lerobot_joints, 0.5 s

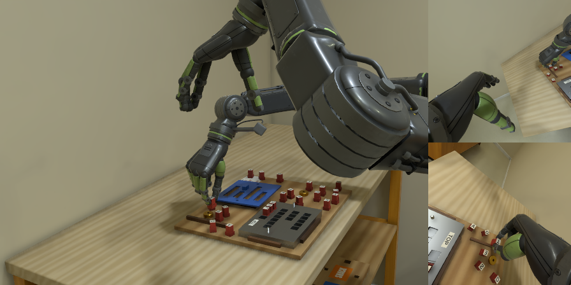R joints 86 14 -88 63 98 -57 -29, 590 18 86, 4 -9 -100, 30 95 -7, 1, tips 15 34 124, 16 57 125, 7 44 65, -10 41 57, -22 40 52. L joints 115 57 -71 109 -93 100 -130, 443 253 369, 0 0 -100, -100 0 0, 96, tips 15 12 123, 21 -106 124, 4 -106 125, -13 -107 122, -28 -104 102. Torso joints 421. Base. Camera 147 936 515, 40 -87 -27, -91 -41 -5
{"right_j1.pos": 86.0, "right_j2.pos": 13.9, "right_j3.pos": -88.3, "right_j4.pos": 62.5, "right_j5.pos": 97.7, "right_j6.pos": -57.3, "right_j7.pos": -28.5, "right_grip.pos": 2, "right_thumb_x.pos": 15.4, "right_thumb_y.pos": 34.3, "right_thumb_z.pos": 123.8, "right_index_x.pos": 15.9, "right_index_y.pos": 57.5, "right_index_z.pos": 125.2, "right_middle_x.pos": 6.6, "right_middle_y.pos": 44.0, "right_middle_z.pos": 65.2, "right_ring_x.pos": -9.8, "right_ring_y.pos": 41.0, "right_ring_z.pos": 57.0, "right_little_x.pos": -21.6, "right_little_y.pos": 40.4, "right_little_z.pos": 52.2, "left_j1.pos": 115.3, "left_j2.pos": 57.4, "left_j3.pos": -71.3, "left_j4.pos": 108.9, "left_j5.pos": -93.2, "left_j6.pos": 100.4, "left_j7.pos": -129.8, "left_grip.pos": 100, "left_thumb_x.pos": 15.0, "left_thumb_y.pos": 12.0, "left_thumb_z.pos": 123.1, "left_index_x.pos": 21.1, "left_index_y.pos": -105.6, "left_index_z.pos": 124.2, "left_middle_x.pos": 4.0, "left_middle_y.pos": -106.2, "left_middle_z.pos": 125.3, "left_ring_x.pos": -12.6, "left_ring_y.pos": -106.9, "left_ring_z.pos": 121.5, "left_little_x.pos": -28.2, "left_little_y.pos": -104.4, "left_little_z.pos": 102.2, "t1.pos": 420.6, "forward.pos": 0.0, "left.pos": 0.0, "turn_left.pos": 0.0}

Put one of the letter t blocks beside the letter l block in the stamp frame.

{"right_j1.pos": 84.3, "right_j2.pos": 16.2, "right_j3.pos": -84.2, "right_j4.pos": 66.7, "right_j5.pos": 107.5, "right_j6.pos": -74.8, "right_j7.pos": -75.4, "right_grip.pos": 0, "right_thumb_x.pos": 17.0, "right_thumb_y.pos": 43.9, "right_thumb_z.pos": 120.9, "right_index_x.pos": 17.6, "right_index_y.pos": 49.0, "right_index_z.pos": 121.9, "right_middle_x.pos": 6.6, "right_middle_y.pos": 45.0, "right_middle_z.pos": 62.6, "right_ring_x.pos": -9.8, "right_ring_y.pos": 42.6, "right_ring_z.pos": 55.6, "right_little_x.pos": -21.8, "right_little_y.pos": 42.1, "right_little_z.pos": 50.6, "left_j1.pos": 115.3, "left_j2.pos": 57.4, "left_j3.pos": -71.3, "left_j4.pos": 109.0, "left_j5.pos": -93.2, "left_j6.pos": 100.3, "left_j7.pos": -129.8, "left_grip.pos": 100, "left_thumb_x.pos": 15.0, "left_thumb_y.pos": 12.0, "left_thumb_z.pos": 123.1, "left_index_x.pos": 21.1, "left_index_y.pos": -105.6, "left_index_z.pos": 124.2, "left_middle_x.pos": 4.0, "left_middle_y.pos": -106.2, "left_middle_z.pos": 125.3, "left_ring_x.pos": -12.6, "left_ring_y.pos": -106.9, "left_ring_z.pos": 121.5, "left_little_x.pos": -28.2, "left_little_y.pos": -104.4, "left_little_z.pos": 102.2, "t1.pos": 420.8, "forward.pos": 0.0, "left.pos": 0.0, "turn_left.pos": 0.0}
